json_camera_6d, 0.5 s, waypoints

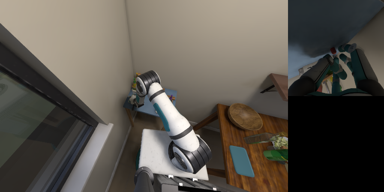R -136 21 1086, -38 -17 91, -33 -89 -30, 27, tips 0 28 100, 23 -7 146, 11 15 147, -11 15 147, -23 -7 146. Base. Camera 945, 0 -55 -83
{"arm": {"position": [-0.136, 0.021, 1.086], "rotation": [-0.865, 0.416, -0.282, -0.332, -0.894, -0.299], "gripper": 0.027, "thumb": [0.000, 0.028, 0.100], "index": [0.023, -0.007, 0.146], "middle": [0.011, 0.015, 0.147], "ring": [-0.011, 0.015, 0.147], "little": [-0.023, -0.007, 0.146]}, "base": [0.000, 0.000, 0.000]}

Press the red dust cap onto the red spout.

{"arm": {"position": [-0.136, 0.001, 1.055], "rotation": [-0.865, 0.416, -0.282, -0.332, -0.894, -0.299], "gripper": 0.026, "thumb": [0.000, 0.027, 0.099], "index": [0.023, -0.007, 0.146], "middle": [0.010, 0.014, 0.147], "ring": [-0.010, 0.014, 0.147], "little": [-0.023, -0.007, 0.146]}, "base": [0.000, 0.000, 0.000]}
